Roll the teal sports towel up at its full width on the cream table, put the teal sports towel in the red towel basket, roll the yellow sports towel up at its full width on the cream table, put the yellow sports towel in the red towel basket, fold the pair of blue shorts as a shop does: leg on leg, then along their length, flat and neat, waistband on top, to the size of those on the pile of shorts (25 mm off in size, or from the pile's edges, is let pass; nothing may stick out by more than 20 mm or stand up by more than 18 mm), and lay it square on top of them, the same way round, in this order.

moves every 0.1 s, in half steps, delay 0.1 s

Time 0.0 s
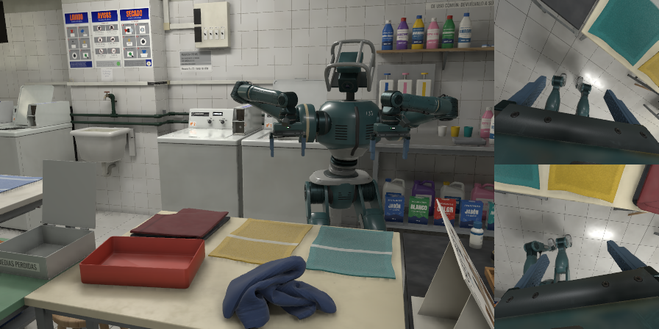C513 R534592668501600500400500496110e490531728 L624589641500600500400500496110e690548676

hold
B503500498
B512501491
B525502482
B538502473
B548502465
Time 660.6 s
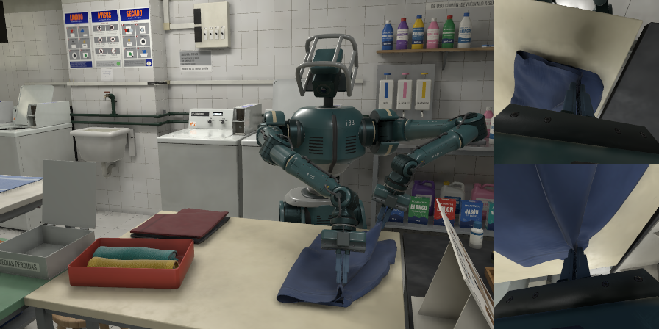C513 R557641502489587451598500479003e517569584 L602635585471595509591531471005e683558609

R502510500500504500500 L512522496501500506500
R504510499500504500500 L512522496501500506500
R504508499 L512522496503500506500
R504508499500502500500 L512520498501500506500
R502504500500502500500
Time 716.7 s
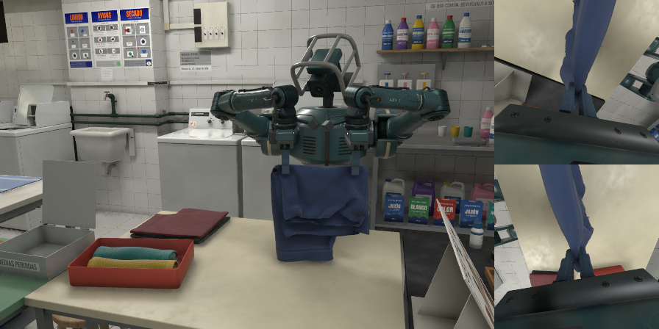C513 R523581556500600506493506400011e476536612 L569580553500600506506494600009e637535582

R476492512502484502500 L474492537504484499500e487486506
R476492512504484501500 L472492537504484501500
R476492512504484499500e487496510 L474492537504484501500
R475492510504484499500e486494514 L474492537504484499500
R474492512502484500500 L474492537504486499500
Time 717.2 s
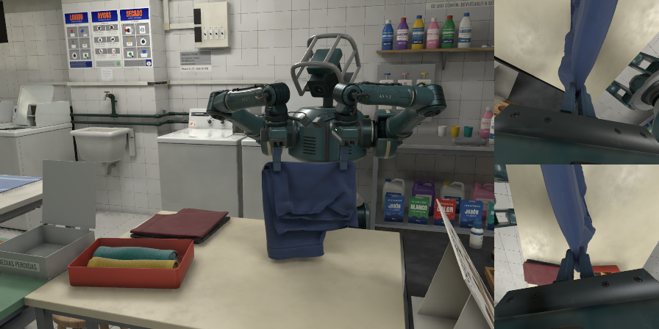C513 R517579558499600508507508401011e473536614 L563578561499600509493491599007e634532583

R474492512504484501500 L474492537504484501500
R476492512504484501500 L472492537504484501500
R477492510504484501500 L472492537504484501500
R478492512502484502500 L471492535502484502500
R480492511502484502500 L471492535502484502500
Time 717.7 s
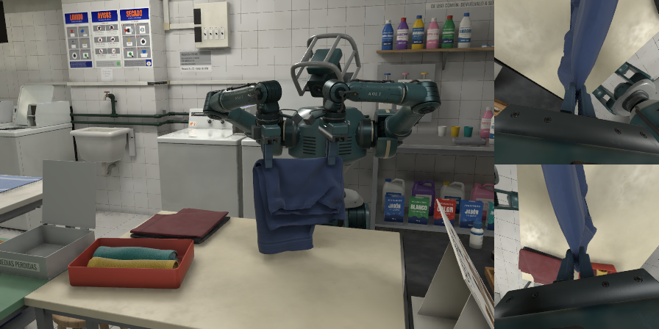C513 R510577561497599512522512403011e469536617 L555577572497599512478487597007e630529584

R480492511502484502500 L471492535504484501500
R478494512504486501495 L470492537504484501500e481484509
R478494512504486499500e490494512 L469492535504484501500
R478492512504484499500e492488515 L471492535504484501500
R480494511502484502500e494488515 L469494535504484501500
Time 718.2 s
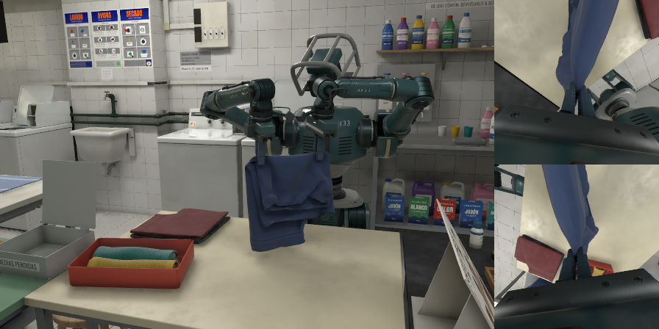C513 R504575564495599514536515408006e467535620 L548575581494599515464484592007e625526586

R480496513502484502500e494490513 L469496535504484501500
R480500513502484502500e492490513 L467498536502484502500
R482498513504484501500e494490513 L467500536502484502500
R482500513504484501500e494492511 L469500535504484501500
R480500513502484502500e492492513 L469498534505484503500
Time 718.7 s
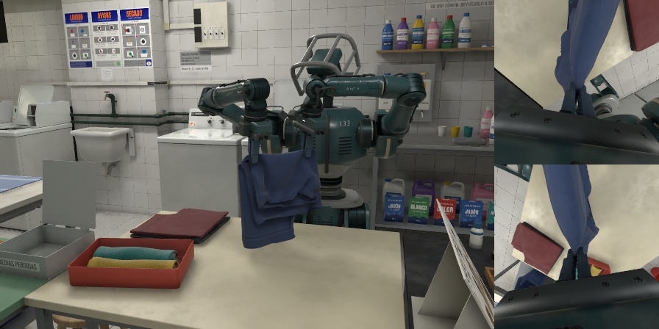C513 R499575568491598516548519414005e465532623 L540575591491598517452481585007e620524588

R480500513502484502500e492490515 L467498534503484504500
R482498513503484504500e496490513 L467500536502484502500
R484498513503484504500e496490513 L467498534502484502500
R484500513502484502500e494492515 L467498534505484503500
R482500515502484502500e492496513 L465498532505484503500
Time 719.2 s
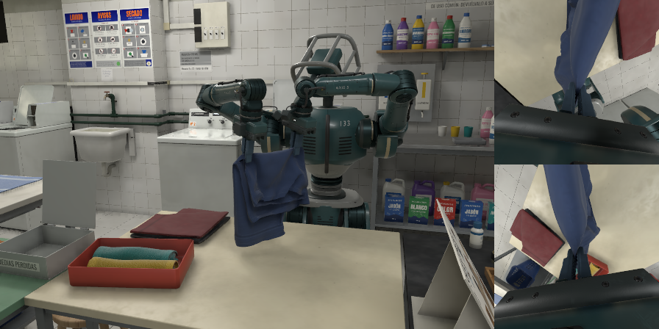C513 R495575571487598517558521422005e464531626 L532574599487598517441478578007e615522590

R482498515502484502500e490498512 L465498532503484504500
R484498515503484504500e492496512 L465498532503484504500
R484500515503484504500e494492515 L467500534503484504500
R484500515502484502500e495492517 L467500534503484504500
R484500515504484501500e494492515 L465498532503486504500
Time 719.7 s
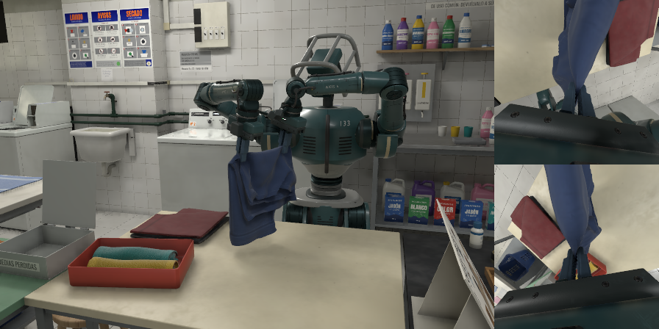C513 R490575574482597517568525431005e461529630 L523575607482597518431475568007e609520593

R486498512502486502500e494494513 L468498530502486502500
R488500512503488504500 L473498523502488502500
R490500512502490502500 L477498520502488502500
R492498512502488502500 L477498520503490504500e483504505
R491498510500488502500 L475500520501490504500e482510499
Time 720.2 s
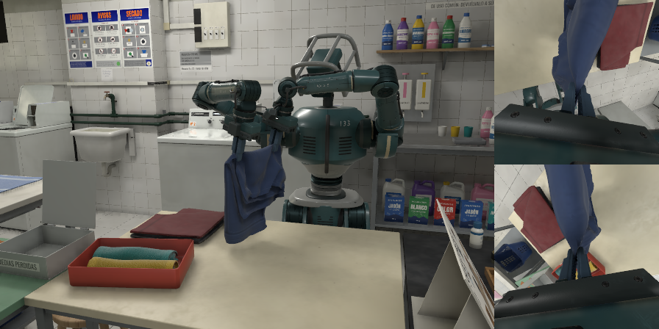C513 R487575578479596517575527440005e460528633 L516574614479596517424472559007e603518597

R489498510500490502500 L475500520500490502500e480508501
R489500510500490502500 L475500520500488502500
R490500512502488502500 L477500522502488502500
R492500512502488502500 L477498520503490504500
R492500512502490502500 L477498520503490504500
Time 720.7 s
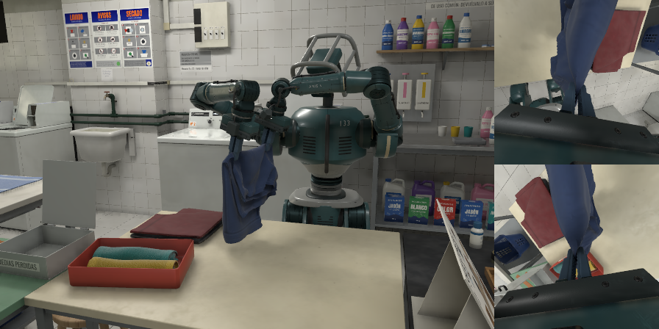C513 R484575580476596516581529449005e458529636 L509575619475596516420470552007e598519599

R490500512500490502500 L475498520500490502500
R490498512500490502500 L477500520500490502500
L486500512
L495498505
hold
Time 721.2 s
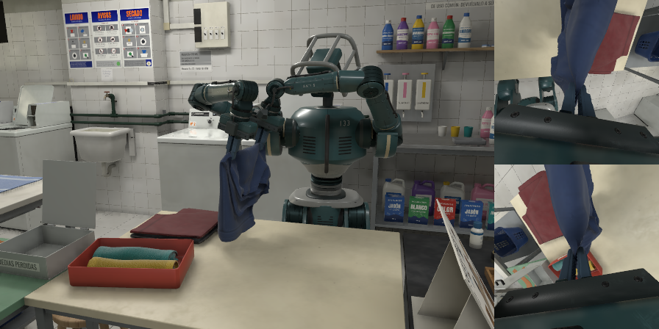C513 R482575583473595514584530454005e455530639 L504575624472595515417469546007e594518602

R500500500
hold
L502500500500498500500
hold
hold
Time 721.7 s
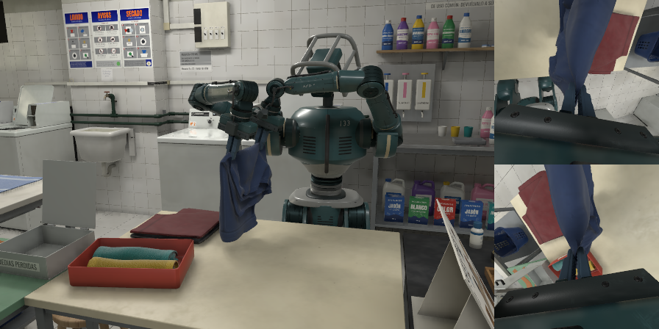C513 R482575583473595514584530454005e455530639 L504575624472595515416469545007e594518602

hold
hold
hold
hold
hold
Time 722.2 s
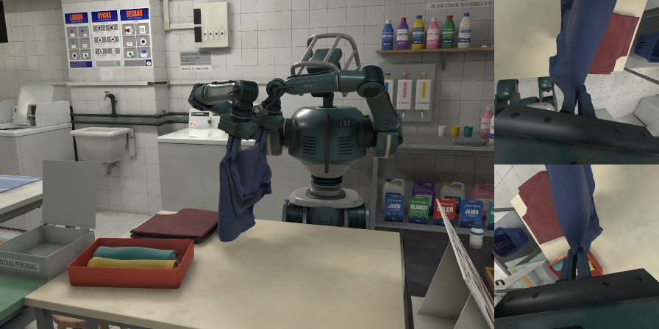C513 R482575583473595514584530454005e455530639 L504575624472595515416469545007e594518602

hold
hold
hold
hold
hold
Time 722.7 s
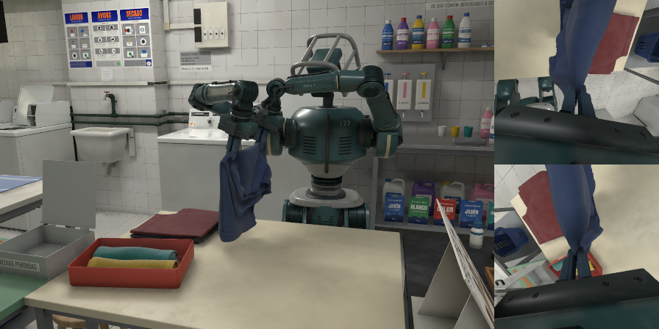C513 R482575583473595514584530454005e455530639 L504575624472595515416469545007e594518602

hold
hold
hold
hold
hold
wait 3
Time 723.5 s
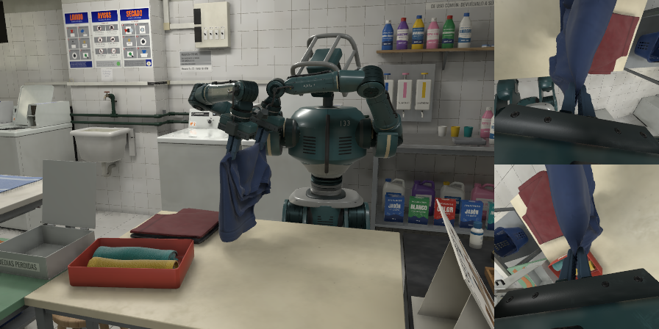C513 R482575583473595514584530454005e456530639 L504575624472595515416469545007e594518602

hold
hold
hold
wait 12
R500486500 L500486500
R500474500e511480506 L500474500
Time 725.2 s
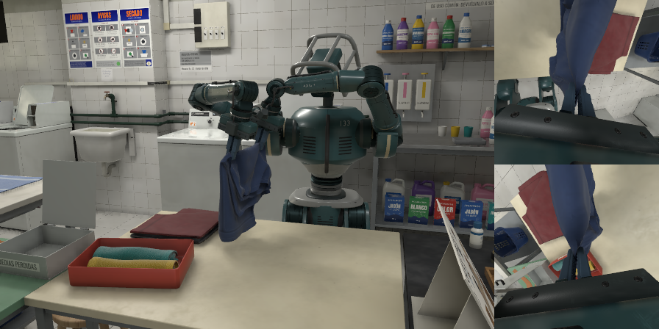C513 R482575583473595514584530454005e456530639 L504574624472595515416469545007e594518602

R502466500500498500500e518468509 L500466500
R502466500e515474508 L500466500
R500466500e511484502 L500466500
R498470500e508490501 L500470500
R500480500 L500480500
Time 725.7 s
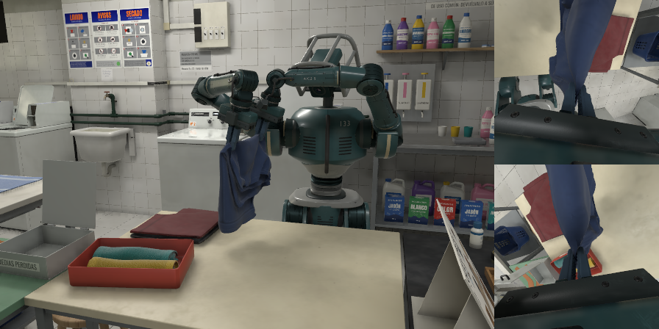C513 R482567583473595514584530455005e459525640 L504566624472595515416468545007e594517604

hold
hold
hold
hold
hold
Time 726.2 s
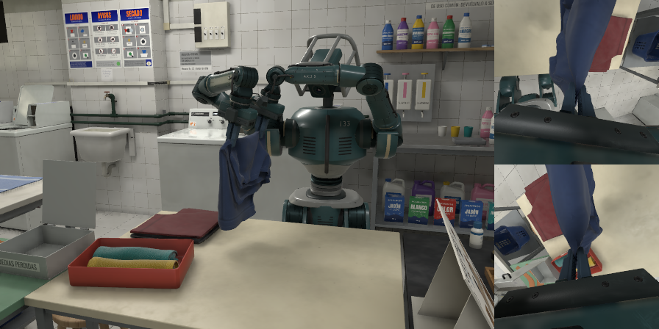C513 R482565583473595514584531455005e459524640 L504564624472595515416469545007e594516604

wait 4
B500499500
B499497501
B497493502
B495490502
B494487503
B493484504
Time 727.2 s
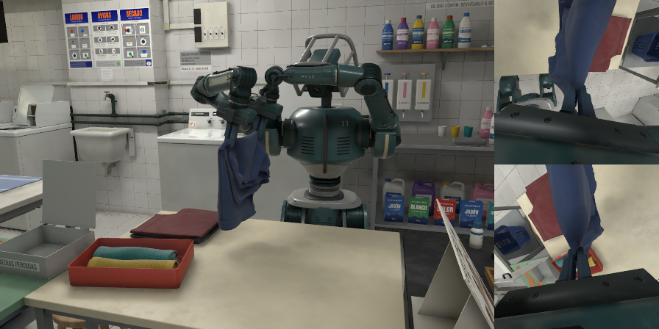C513 R480565584473595514584531455005e457524641 L502564625472595515416468545007e592516606

B492481505
B491478505
B489475505
B488473506
B487471507
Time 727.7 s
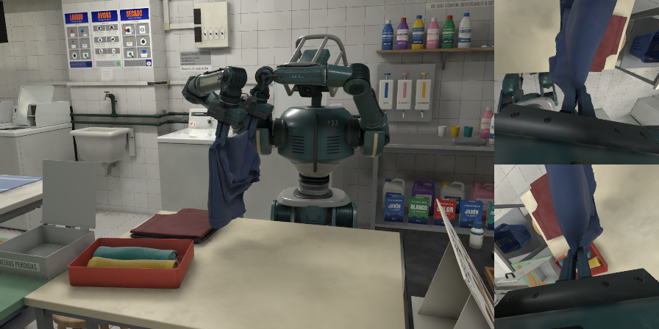C513 R472565588473595514585531457005e448524645 L494564630472595514416468543007e584516612

B487468508
B486466508
B485465508
B484463509
B483461509
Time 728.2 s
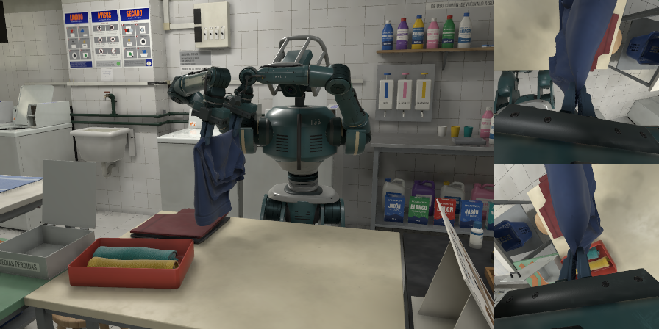C513 R459565595472595513586531459005e434524651 L479565637472595514414469541007e570516622

B483460509
B483460509
B483459510
B483459510
B482459510
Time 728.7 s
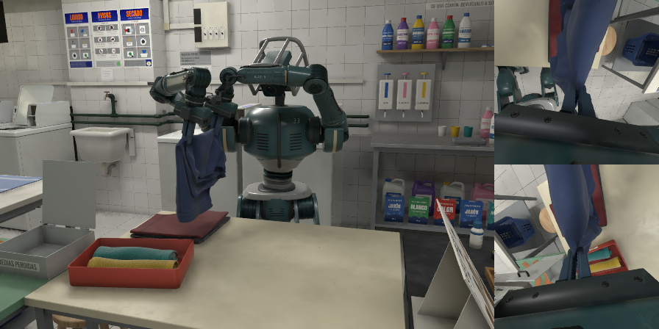C513 R443565604472595512587531462005e416524659 L462564646471595513413468538007e553516635

B482459510
B483459510
B483460509
B483461509
B484462509
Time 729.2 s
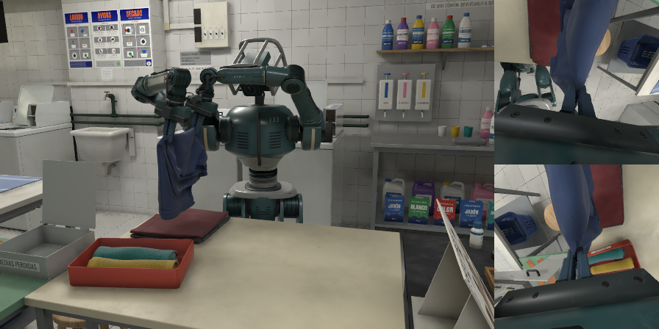C513 R426565611472595511589531465005e397524666 L443565655471595511412469535007e535516646

B485463509
B485465508
B486467507
B487469507
B488471507
